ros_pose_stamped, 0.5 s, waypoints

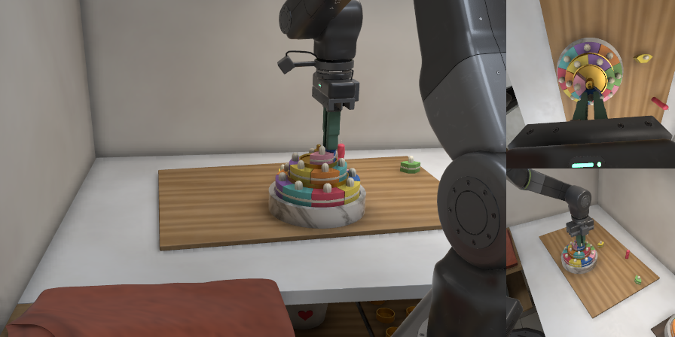R 449 -312 143, 0 0 -100, 72 -69 0, 10. Base. Camera -46 599 462, 56 -76 -34, -80 -59 0
pose: {position: {x: 0.4488, y: -0.3116, z: 0.1432}, orientation: {x: -0.920, y: -0.391, z: -0.001, w: 0.000}}
gripper: {position: 0.0099}
base: {forward: 0.0000, left: 0.0000, turn_left: 0.000}

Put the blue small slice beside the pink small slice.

pose: {position: {x: 0.4495, y: -0.3120, z: 0.1398}, orientation: {x: -0.920, y: -0.391, z: -0.001, w: 0.000}}
gripper: {position: 0.0259}
base: {forward: -0.0001, left: -0.0001, turn_left: 0.000}
